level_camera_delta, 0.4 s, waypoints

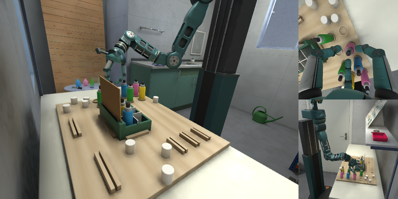R -184 171 700, -22 96 -17, 35 24 91, 43, tips 0 -30 153, 26 15 152, -25 15 152. Base. Camera 1158, 3 35 94, 100 -8 0

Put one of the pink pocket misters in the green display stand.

R500537500500500500499t500500500i500500500m500500500
